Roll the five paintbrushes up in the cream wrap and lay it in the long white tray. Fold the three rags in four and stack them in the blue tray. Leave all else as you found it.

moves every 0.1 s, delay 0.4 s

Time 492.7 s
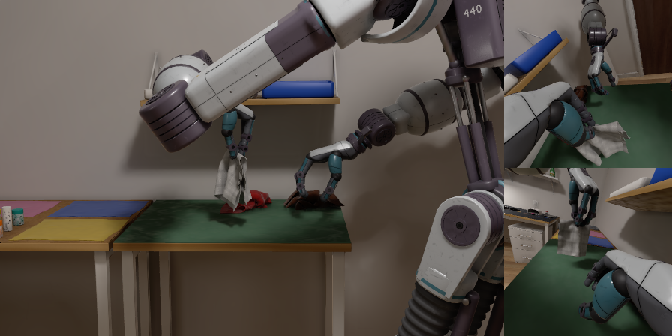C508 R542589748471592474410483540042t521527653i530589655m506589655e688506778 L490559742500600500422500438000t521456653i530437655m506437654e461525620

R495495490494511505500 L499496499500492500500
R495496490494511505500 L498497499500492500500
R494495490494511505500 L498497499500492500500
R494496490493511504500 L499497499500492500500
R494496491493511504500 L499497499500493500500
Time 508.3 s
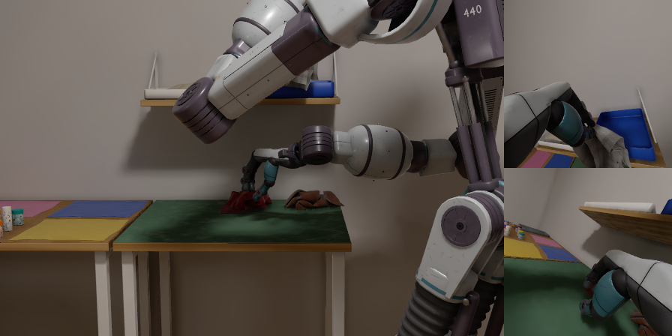C508 R499586753459587526448454572026t521535653i530581655m506581655e649562744 L530480765502585553541548422000t520455653i530438655m506437654e474525657

hold
hold
hold
hold
hold
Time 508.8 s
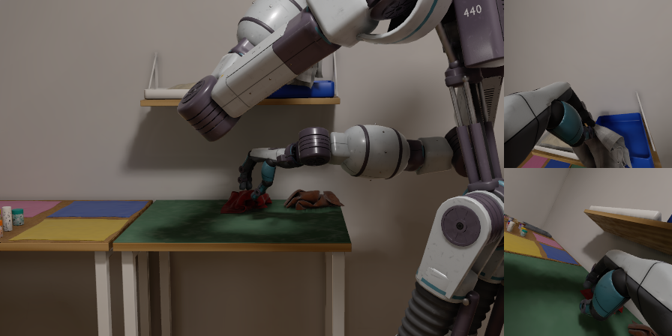C508 R498586755461586532445450567026t521535653i530581655m506581655e648560747 L532479768502584555541549423000t520455653i530438655m506437654e476524662

hold
hold
hold
hold
hold
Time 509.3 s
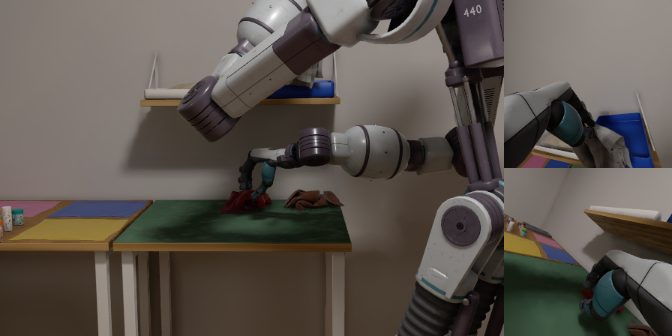C508 R498586755461586532445450567026t521535653i530581655m506581655e648560747 L532479768502584555541549423000t520455653i530438655m506437654e476524661

hold
hold
hold
hold
hold
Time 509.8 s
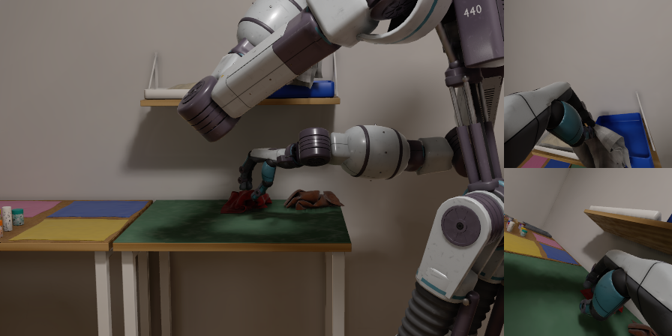C508 R498586755461586532445450567026t521535653i530581655m506581655e648560747 L532479768502584555541549423000t520455653i530438655m506437654e476524661

hold
hold
hold
hold
hold
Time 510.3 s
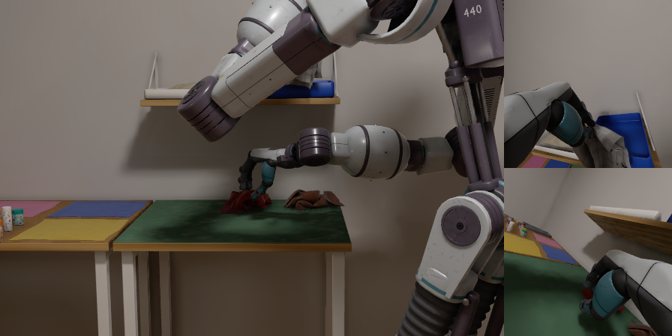C508 R498586755461586532445450567026t521535653i530581655m506581655e648560747 L532479768502584555541549423000t520455653i530438655m506437654e476524661

hold
L500500505
L500500511
L501501517e496488505
L501502521e490480505
L500502523e494484507
L499504523500500499500
L501503524500500499500
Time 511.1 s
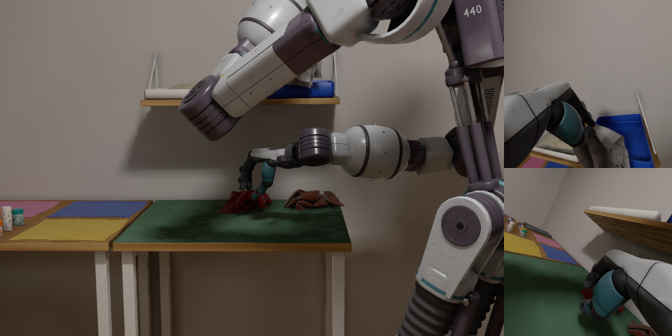C508 R498586755461586532445450567026t521535653i530581655m506581655e648560747 L533479771502584555541549423000t520455653i530438655m506437654e477524663

L501504524499500500500
L502506525498500500500
L502507524498500500500
L502508523498500500500
L501508522498500500500
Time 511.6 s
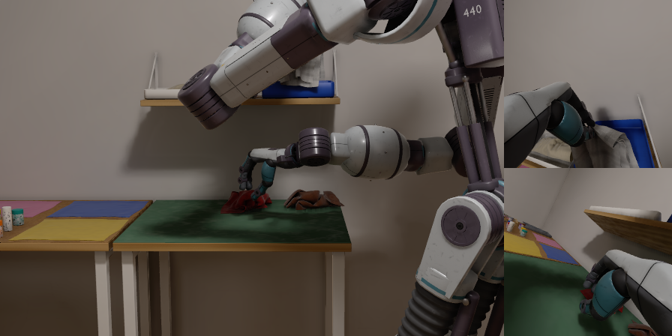C508 R498586755461586532445450567026t521535653i530581655m506581655e648560747 L533481784503584554541548423000t520455653i530438655m506437654e476518667

L501510522497500500500e505494511
L501512522497500500500
L500514521496500500500
L501515520496500500500
L501514520496500501500
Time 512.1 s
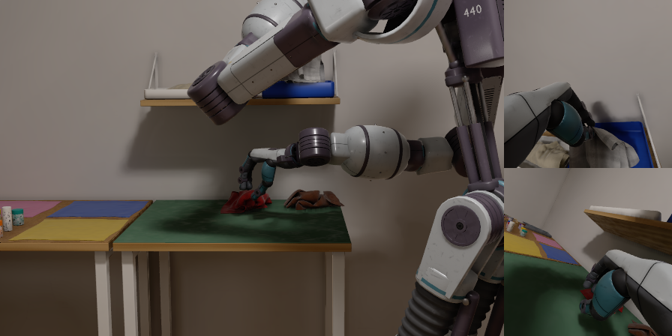C508 R498586755461586532445450567026t521535653i530581655m506581655e648560747 L534486797503587549541544420000t520455653i530438655m506437654e481516675

L501515519495500501500
L501516518494500500500
L500518518494500500500
L500519517494500500500
L500519516494499500500
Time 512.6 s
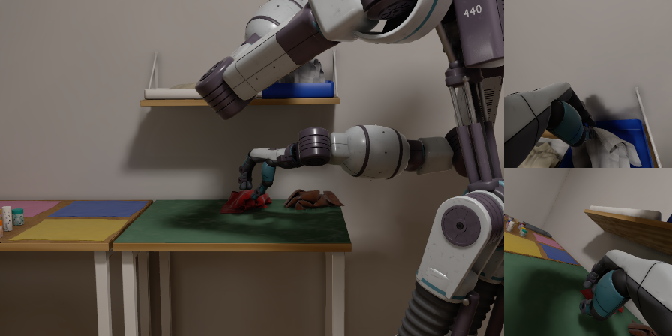C508 R498586755461586532445450567026t521535653i530581655m506581655e648560747 L535494808502591542540538417000t520455653i530438655m506437654e485514681

L501518515494500500500e507493510
L501518513494500500500e500486508
L500514509496500500500e497484506
R500500500 L500510506497500500500e497488504
L500505503e498493502
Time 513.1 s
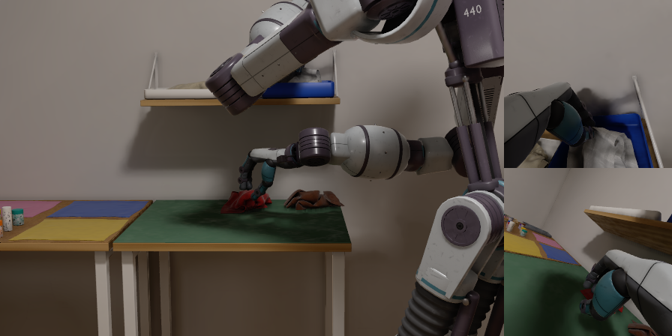C508 R498586755461586532445450567026t521535653i530581655m506581655e648560747 L535504817502595530541527413000t520455653i530438655m506437654e491511688

hold
hold
hold
L499495499
L499489497
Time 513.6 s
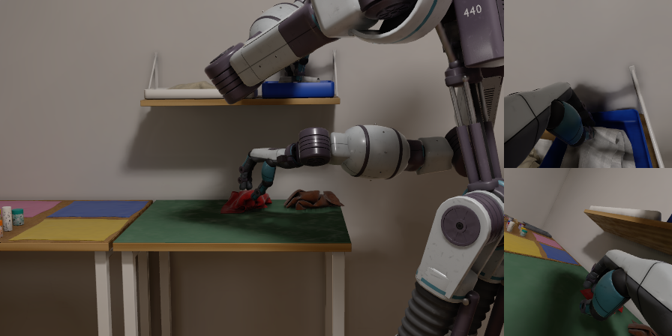C508 R498586755461586532445450567026t521535653i530581655m506581655e648560747 L536510821501597524540522411000t520455653i530438655m506437654e490505691

L500483494501500500500
L500479491502500500500
L499476489502500500500
L499476488502500500500
L499477487502500500500
L499478485503500500500e490493495
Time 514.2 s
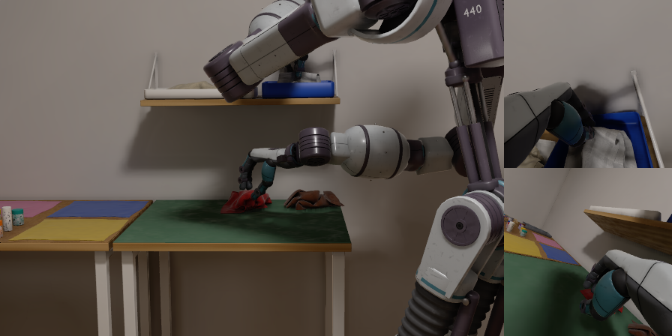C508 R498586755461586532445450567026t521535653i530581655m506581655e648560747 L535506819501597525540522411000t520455653i530438655m506437654e489504690

L499477483503500500500
L499479481503500500500
L499482480502500500500
L499487480502500500500
L497490479
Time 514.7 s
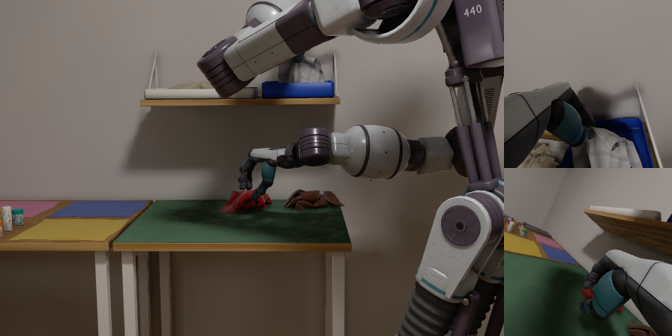C508 R498586755461586532445450567026t521535653i530581655m506581655e648560747 L535493813501595530540527413000t520455653i530438655m506437654e485501688

L497493478
L498496481
L498499486
L499500493
hold
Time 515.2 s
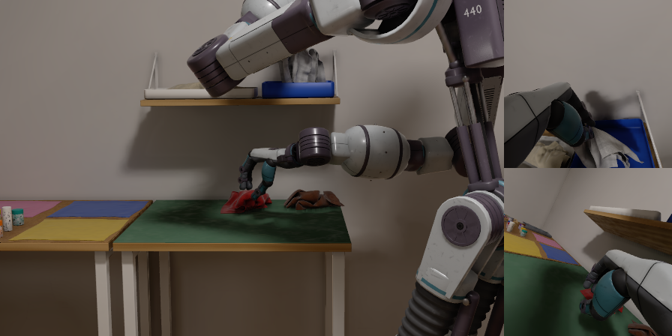C508 R498586755461586532445450567026t521535653i530581655m506581655e648560747 L534484802501594534541531414000t520455653i530438655m506437654e480501683

hold
hold
hold
hold
hold
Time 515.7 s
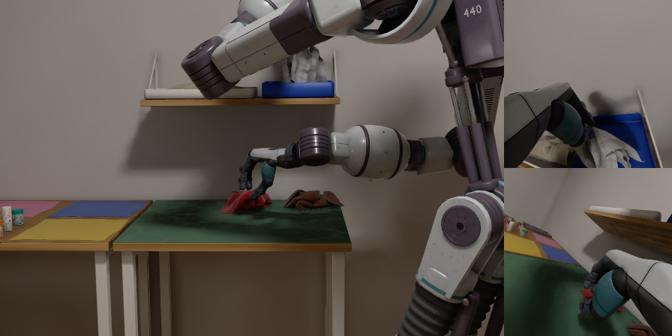C508 R498586755461586532445450567026t521535653i530581655m506581655e648560747 L533483795501594534540531414000t520455653i530438655m506437654e477502680

hold
hold
hold
hold
hold
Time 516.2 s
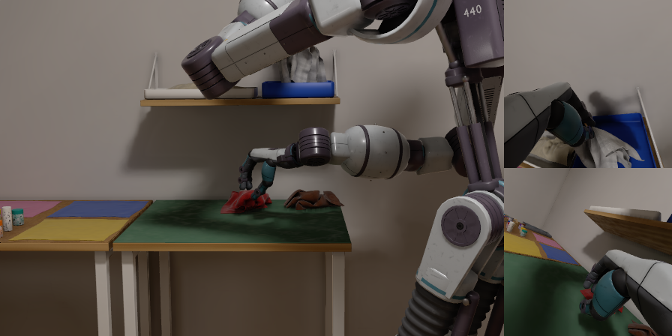C508 R498586755461586532445450567026t521535653i530581655m506581655e648560747 L533483795501594534540531414000t520455653i530438655m506437654e477501680

hold
hold
hold
L499499499498501500500
L498499498495502500500
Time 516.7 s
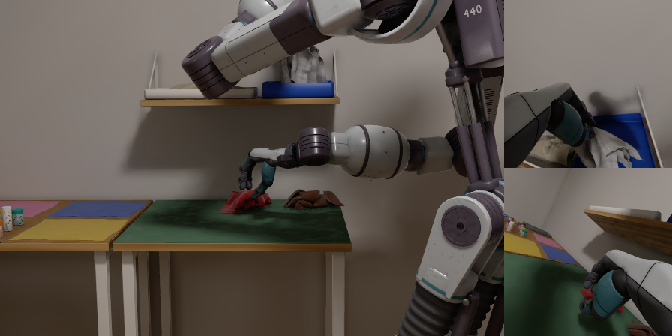C508 R498586755461586532445450567026t521535653i530581655m506581655e648560747 L533483796501594534540531414000t520455653i530438655m506437654e477501680

L498499498491502501500e497483505
L498500498489503501500e493472505
L498499500488504501500e491464504
L498501501487504501500e492462505
L499503502487503501500e496464506
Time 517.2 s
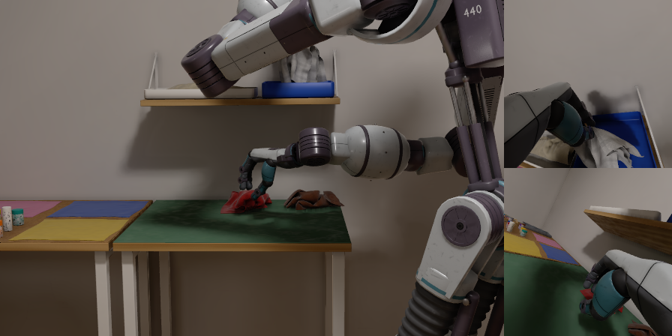C508 R498586755461586532445450567026t521535653i530581655m506581655e648560747 L532483795502595531539528412000t520455653i530438655m506437654e477500681

L500508504488503500500
L500511506489503500500
L500515507490502500500
L500515509493501500500
L500515510496500500500e506499507
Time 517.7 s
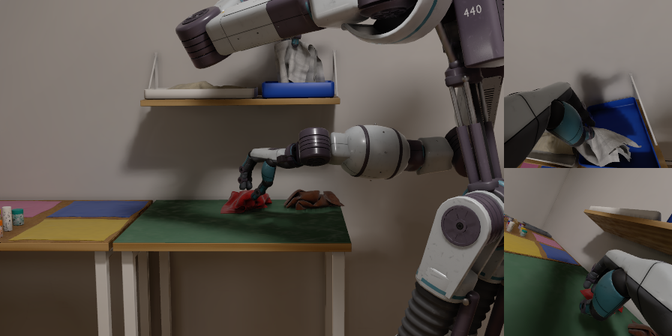C508 R498586755461586532445450567026t521535653i530581655m506581655e648560747 L531484794500600508533508406000t520455653i530438655m506437654e474482684

L501516511497500500500
L500515511497500500500
L500515511497500500500
L501516511497500501500
L501516511497500501500
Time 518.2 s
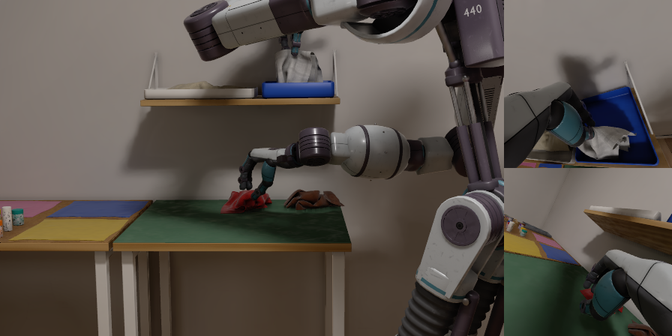C508 R498586755461586532445450567026t521535653i530581655m506581655e648560747 L531492797500600492530493405000t520455653i530438655m506437654e478480689

L500515511498500500500
L500515511498500500500
L500515511497500500500e507499507
L500515511497500500500e505492506
L501515510498500500500e502486504
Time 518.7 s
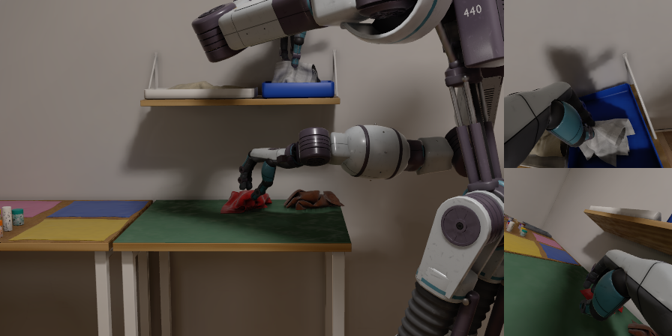C508 R498586755461586532445450567026t521535653i530581655m506581655e648560747 L532500803499599486530487406000t520455653i530438655m506437654e483481693

L501514509498500500500e502483504
L500514509498500500500e502484505
L500511507498500500500e502488504
L499508505e501491503
L500503503
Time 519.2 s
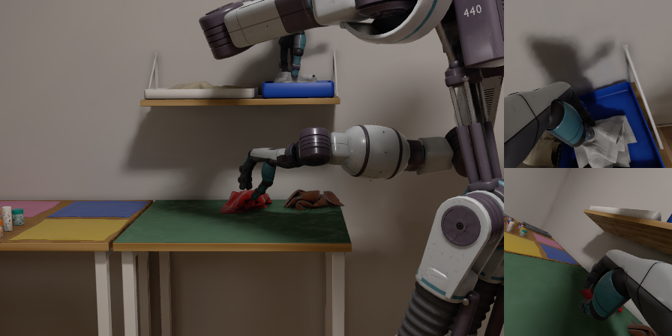C508 R498586755461586532445450567026t521535653i530581655m506581655e648560747 L532508809499598480530482406000t520455653i530438655m506437654e486479696

hold
hold
hold
hold
L500501502501498500500e499496499
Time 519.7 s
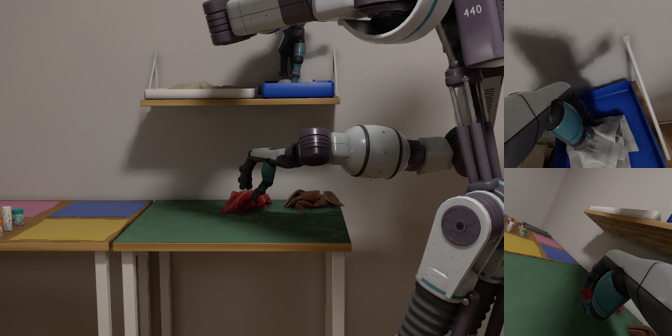C508 R498586755461586532445450567026t521535653i530581655m506581655e648560747 L532514812499597477530479407000t520455653i530438655m506437654e487472698

L500502504503497500500e498493498
L500502504504496501500e497492498
L501502504505496501500e496493498
L501503504505496500500e496493498
L500501505504496500500e497492498
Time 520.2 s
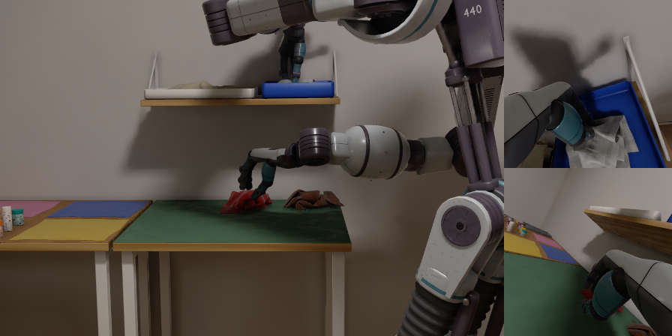C508 R498586755461586532445450567026t521535653i530581655m506581655e648560747 L532514812499598478531480407000t520455653i530438655m506437654e487472698

L500501505504496500500
L501502504505496500500
L501501504505497500500
L501502504505497500500
L501503505505496500500
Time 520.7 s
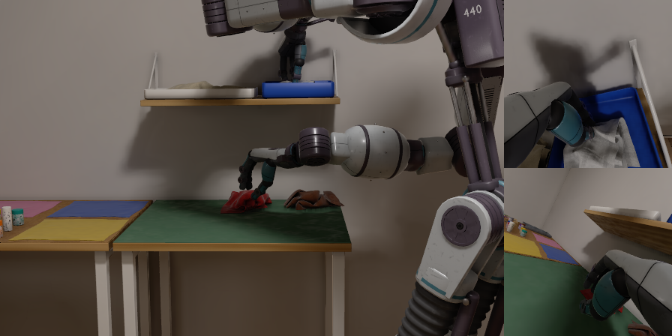C508 R498586755461586532445450567026t521535653i530581655m506581655e648560747 L532515815500599486538487408000t520455653i530438655m506437654e486468697

L501502505505495500500
L501501504505495500500
L501501504506496500500
L501501504506496500500
L500501504505496500500
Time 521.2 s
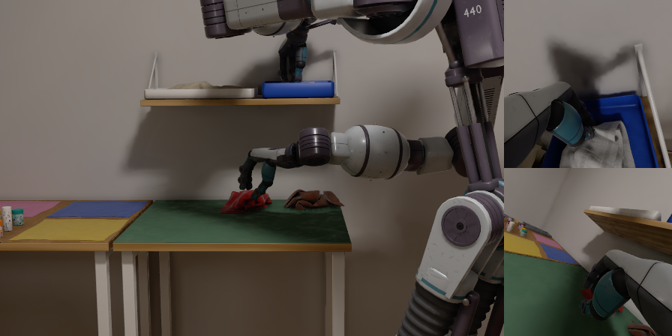C508 R498586755461586532445450567026t521535653i530581655m506581655e648560747 L533516818501600496545496411000t520455653i530438655m506437654e485470697

L500501503503497500500
hold
hold
hold
L500499499t503482494i499512495m501504497
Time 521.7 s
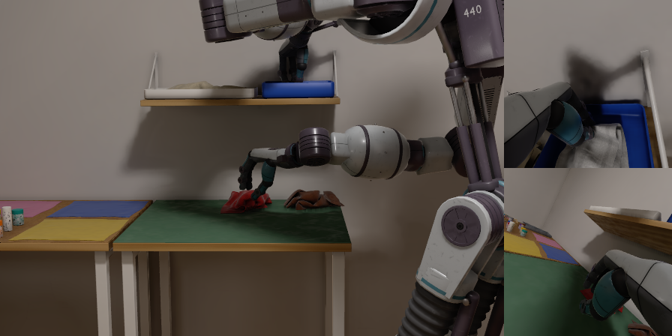C508 R498586755461586532445450567026t521535653i530581655m506581655e648560747 L533516821501600506552504415000t520455653i530438655m506437654e485472696

Lt503490497i500503498m500497499
L500498499t502501499i500491500m500490500
L500498499t502505500i500487500m500488501
L500497499t502507501i500486500m500489501
L500498499i500492500m500494501
Lt500502500m500498500
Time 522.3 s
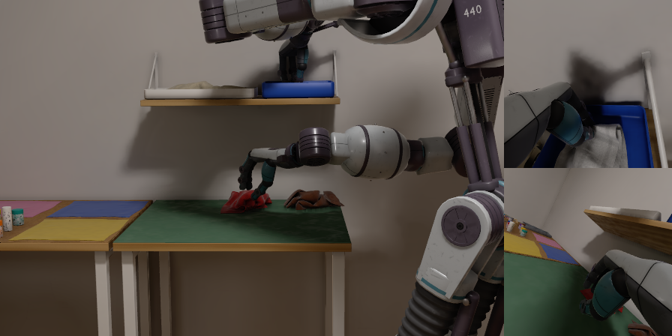C508 R498586755461586532445450567026t521535653i530581655m506581655e648560747 L533516821501600507553505415000t520455653i530437655m506436654e485472696

Li500501500
hold
hold
L500494500502501501500
L500487499503502501500e495492496
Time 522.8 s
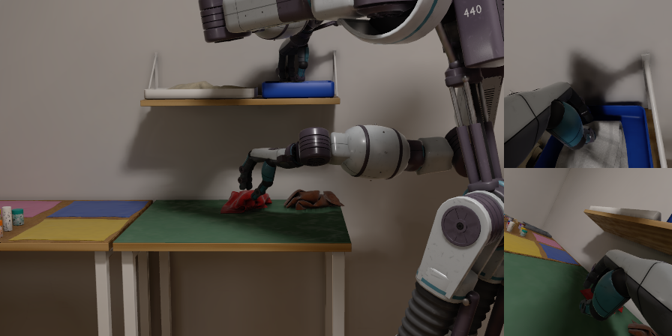C508 R498586755461586532445450567026t521535653i530581655m506581655e648560747 L533515820501600507553505415016t522460653i530423654m506423655e484472696

L499481497504502500500e492490493
L499478495505502500500
L499478493505503500500
L498479492504503501500
L496479489503502501500
L495480486503502500500
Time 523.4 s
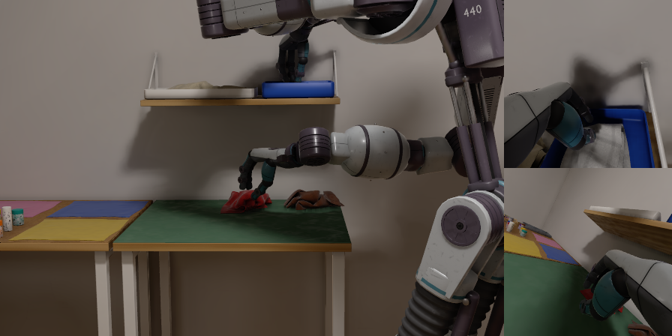C508 R498586755461586532445450567026t521535653i530581655m506581655e648560747 L533510820500599511551509414016t522460653i530424654m506423654e482469695

L493481482503502500500e483492482
L492483478503502500500e482492480
L491484476503502500500e481495478
L491488476502502500500e482498478
L493491480502502500500
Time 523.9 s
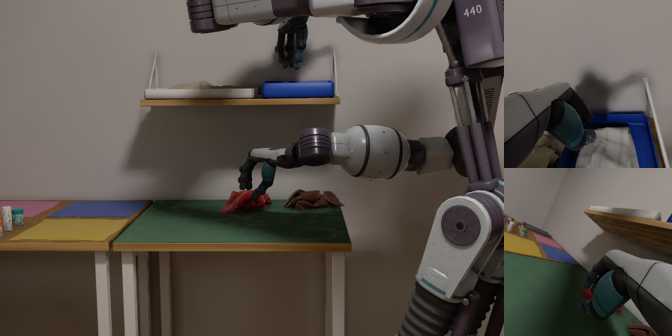C508 R498586755461586532445450567026t521535653i530581655m506581655e648560747 L532498815500598518547516413016t522460653i530424654m506423654e476466689

L495493485
L497498492
hold
hold
hold
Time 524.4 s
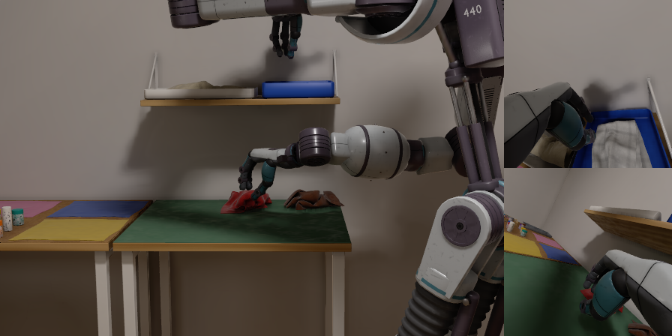C508 R498586755461586532445450567026t521535653i530581655m506581655e648560747 L527490803500597524544522413016t522460653i530424654m506423654e466464677

hold
R499501501500501499500t500497500i500503500m500503500 L500499490t500504500i500496500m500496500
R497502502499502499500t500493500i500507500m500507500 L499497479499500500500t500508500i500492500m500493500
R495502503498504498500e490501500 L497496467497500500500t500509500i500491500m500492500
R495502504498505497500 L495496459496500500500t500506500i500494500
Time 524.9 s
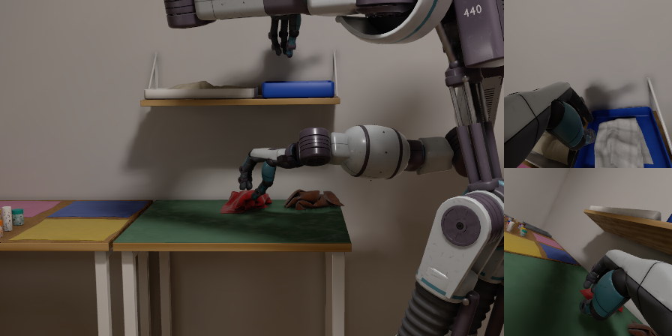C508 R498586755461586532445450567026t521535653i530581655m506581655e648560747 L526490802501597524543521413016t522460653i530424654m506423654e465464676

R494502505497505497500t500498500 L494496456495500500500e484492472
R494504506497506497500 L493498455495500500500e484492471
R494503507498506497500 L492498457495500500500e485493471
R494504505497506497500 L490500458494500499500
R493502507497506497500 L489498461494500500500
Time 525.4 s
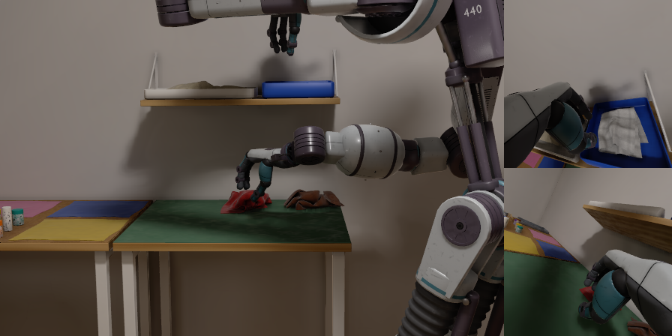C508 R497587757465588532447453571039t521529653i530588655m506588655e644561747 L525488788500598521543519412032t521469653i530415654m506416654e460463668

R494503506498506497500 L489499463495501500500
R495504507498506497500 L487501465497501499500
R494503507497506497500 L484502465499500498500e487503461
R494502507497506497500 L479505465501500497500e487506453
R494503506498505497500 L474508465502501496500e487512445
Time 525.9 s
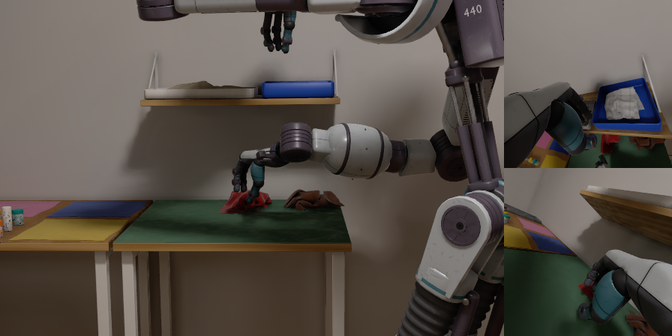C508 R494589760473592530453461579040t521528653i530588655m506588655e635563744 L520487765500599513543512411034t521469653i530415654m506415654e451460652

R494504506498505497500 L469513465503501496500e489517438
R494503507498506497500 L465515466504501497500e493517434
R493501508498506497500 L463516468504501497500e498516433
R495503508497506497500 L461520470503501496500e502516434
R494503507497506497500 L461522473503500496500e505514437
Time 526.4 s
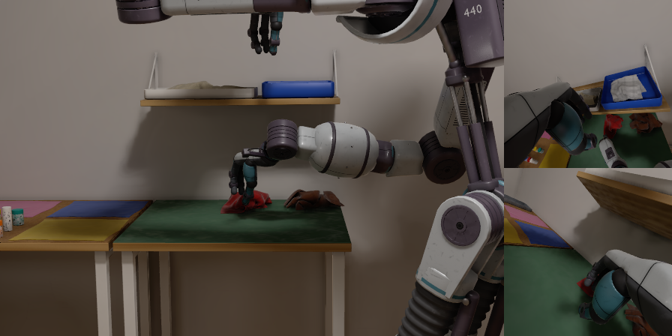C508 R491591764481594527459467585040t521528653i530588655m506588655e627564742 L510489746504599513543510410034t521469653i530415654m506415654e444464629

R495504508497506497500 L461523477504500496500e508512442
R494502509497506498500 L463523482504501496500
R495503509497506498500 L465525486504501496500
R495504508497506498500 L470526491504501496500
R495503509497506498500 L473526496504501496500
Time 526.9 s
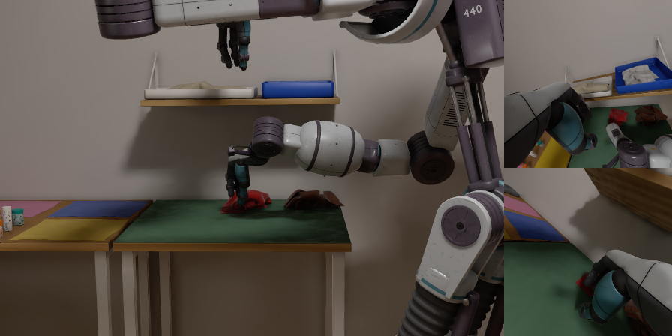C508 R489593768489597524468474591040t521528653i530588655m506588655e618564740 L489499730511597520542514410034t521469653i530415654m506415654e443473593

R495502509497505498500 L475527499504502495500
R495503509497505498500 L476530501504502493500
R495503510497506498500e485495501 L476533502505503493500e505508490
R495503510496506498500 L477536503505503493500
R495502509496506498500 L479538504505503493500
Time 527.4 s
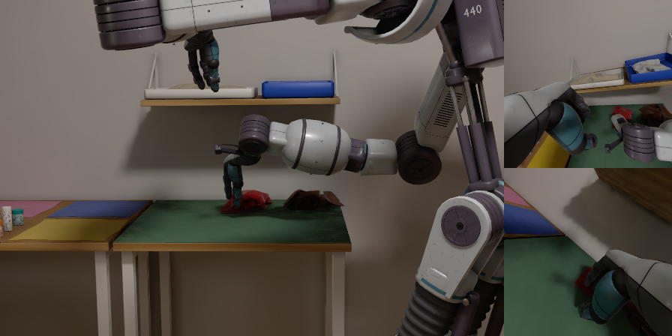C508 R486595772495598518477481596040t521528653i530588655m506588655e610563738 L471513723519595527541517410034t521469653i530415654m506415654e447478573

R495503509497506498500 L480541506504502493500
R495503510497506498500 L480543508504502494500
R495503510497505499500 L481544510505503494500
R495502510497505499500 L483544513505503493500
R496502509497505498500 L485543514504502494500
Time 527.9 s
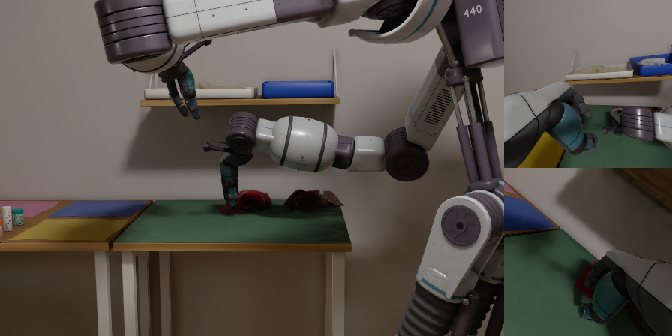C508 R484597777500599511487489599040t521528653i530588655m506588655e602561738 L460531725533589532538519409034t521469653i530415654m506415654e449484569

R496501507498504498500 L489536513503501496500e504526518
R498501505499503499500 L493526510502501497500e503519514
R499500503499502500500 L497512506
hold
L500498500
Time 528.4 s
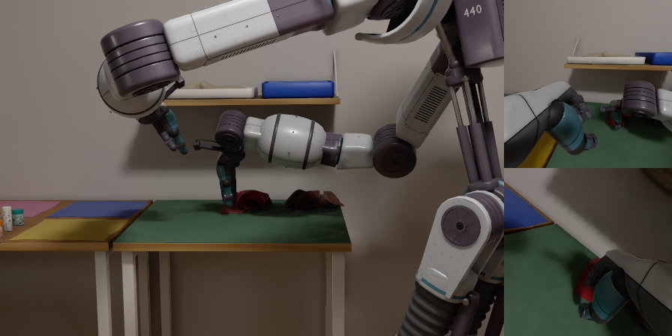C508 R481598782504600505497495600040t521528653i530588655m506588655e594558737 L451554732546581537536521409034t521469653i530415654m506415654e451498576

hold
hold
hold
R500500506
R500500514499501500500
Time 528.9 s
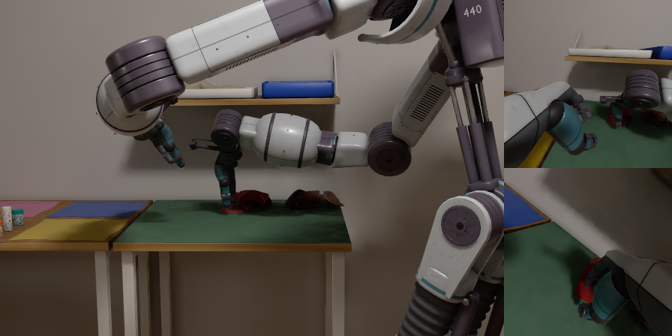C508 R481598784505600503500497600040t521528653i530588655m506588655e592557737 L449561734548579538535522409034t521469653i530415654m506415654e452504580

R499502521498502500500
R499504526498502500500
R499504529499502500500
R499505527
R499506521
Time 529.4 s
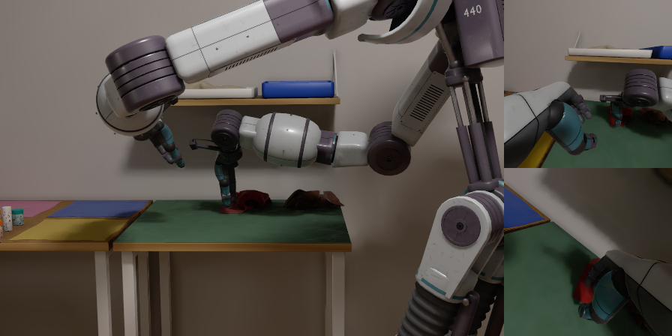C508 R481598786505600503501497600040t521528653i530588655m506588655e591556738 L449561734548579538535521409034t521469653i530415654m506415654e452504580

R500506515500500501500e499494507
R500503507e501496505
Re501499502
R501501500
hold
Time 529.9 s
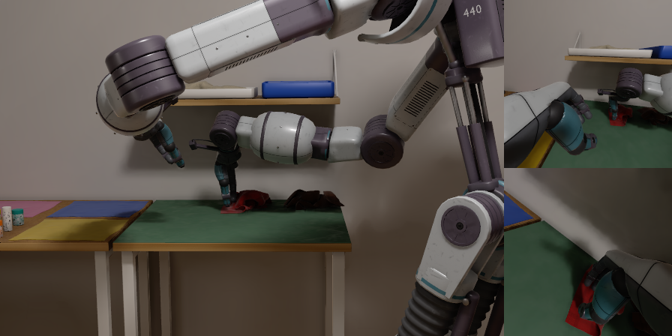C508 R480601800506600500504500600040t521528653i530588655m506588655e588552742 L449561734548579537536521409034t521469653i530415654m506415654e452504580

hold
hold
R500504499499501499500
R499507499
R499505500
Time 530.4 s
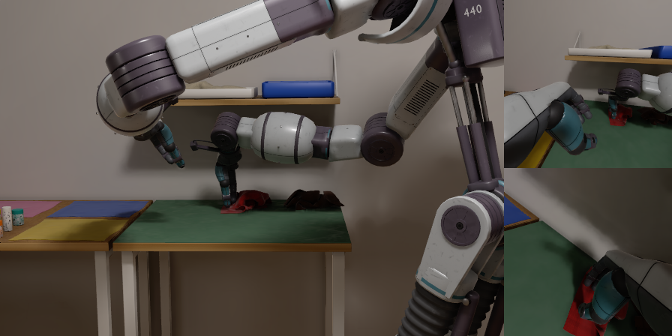C508 R480602802505600500504500600040t521528653i530588655m506588655e589551743 L449561734548579538535521409034t521469653i530415654m506415654e452503580

hold
R500500500
hold
hold
R500501500
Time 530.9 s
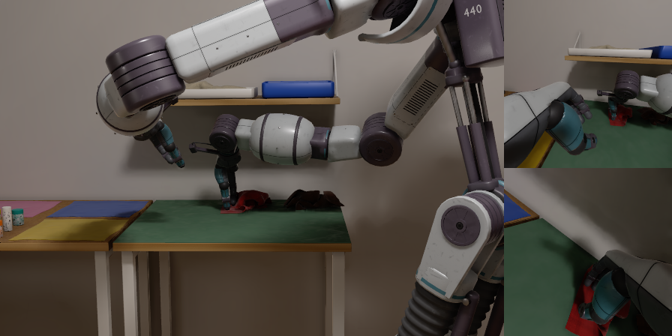C508 R480604802506600499504500600040t521528653i530588655m506588655e588551743 L449561734548579537536521409034t521469653i530415654m506415654e452503580

R500503500
R500504500
R501504500
hold
Ri500501500
R500504500
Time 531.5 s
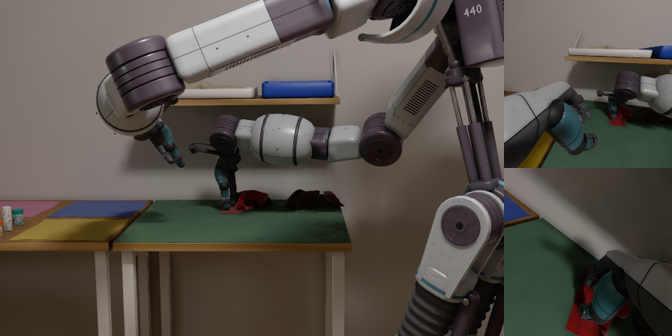C508 R480605802506600499504500600039t521528653i530588655m506588655e588551743 L449561734548579538535521409034t521469653i530415654m506415654e452503580

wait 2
Rt500502500i500500501m500498500
Rt500505500i500496500m500495500
Rm500495500
Rt500504500i500495500m500495500
Rt500504500m500495500
Ri500496500m500495500
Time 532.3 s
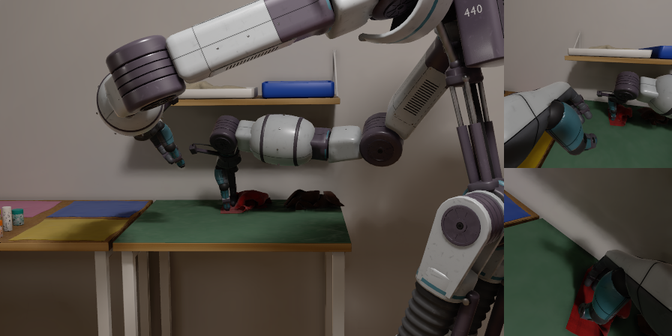C508 R480605802505600500504500600039t521528653i529588654m506588655e588551743 L449561734548579538535521409034t521469653i530415654m506415654e452504580

Rt500503500i501495500m500495500
Rt500504500i501495500m500495500
R501503499i500495500m500494500
Rt500504500i500495500m500494500
R500504499t500504500i500495500m500494500
